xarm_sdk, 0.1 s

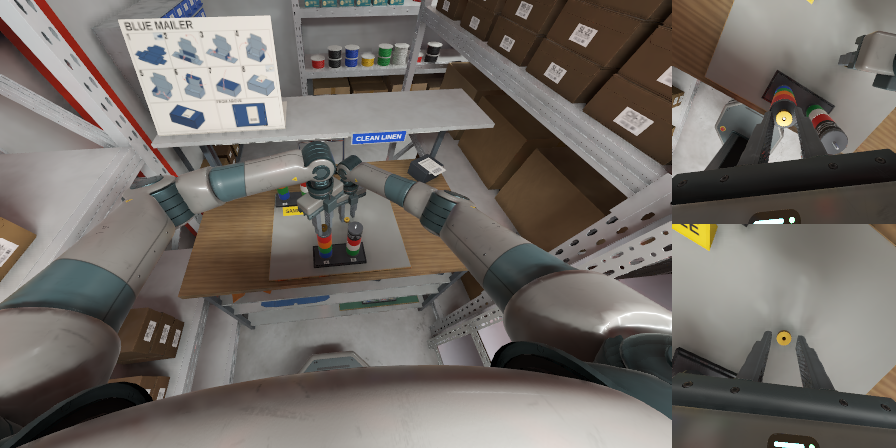R 707 -104 46, 0 0 -100, 39 -92 0, 40. L 543 -3 211, 0 0 -100, 65 -76 0, 34. Base. Head -5 54. Camera 131 -7 799, 58 -5 -81, -9 -100 0
right.set_servo_cartesian([706.5, -104.5, 46.1, -180.0, -0.1, 22.9])
right.set_gripper_position(265)
left.set_servo_cartesian([542.8, -3.3, 211.3, 179.8, 0.2, 40.6])
left.set_gripper_position(223)
base.move(0.0, 0.0, 0.0)
head.move(-5.0, 54.0)

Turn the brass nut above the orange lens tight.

right.set_servo_cartesian([706.7, -104.5, 46.0, -180.0, -0.1, 22.9])
left.set_servo_cartesian([542.8, -3.3, 210.6, 179.8, 0.2, 69.3])
base.move(0.0, -0.1, 0.0)
